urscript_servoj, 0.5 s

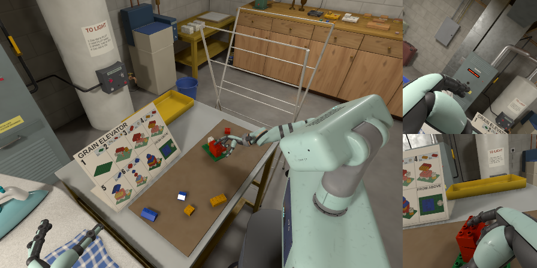R joints -43 62 13 119 22 -6 109, 333 -442 73, 58 59 -56, 73 -69 3, 51, tips 12 -3 104, 22 84 105, 5 36 62. L joints 52 85 -16 112 111 -37 97, 504 209 497, 17 -98 -13, -98 -18 3, 81, tips 13 10 103, 18 -89 104, 3 -89 105. Torso joints 263. Base. Camera 228 335 893, 19 -71 -68, -97 -24 -1
servoj([-0.7474, 1.0774, 0.2321, 2.0778, 0.3818, -0.1131, 1.8950]) # right
rq_move(93) # right
set_thumb([0.012, -0.003, 0.104]) # right
set_index([0.022, 0.084, 0.105]) # right
set_middle([0.005, 0.036, 0.062]) # right
servoj([0.9159, 1.4828, -0.2841, 1.9589, 1.9438, -0.6403, 1.6844]) # left
rq_move(0) # left
set_thumb([0.013, 0.010, 0.103]) # left
set_index([0.018, -0.089, 0.104]) # left
set_middle([0.003, -0.089, 0.105]) # left
set_torso([0.263])
set_base([0.000, 0.000, 0.0000])

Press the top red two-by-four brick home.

servoj([-0.6952, 1.0814, 0.1621, 2.0212, 0.3814, -0.1001, 1.8852]) # right
rq_move(136) # right
set_index([0.008, 0.077, 0.106]) # right
servoj([0.9459, 1.4687, -0.3081, 1.9500, 1.9267, -0.6514, 1.7011]) # left
set_torso([0.262])
set_base([0.000, 0.000, 0.0003])
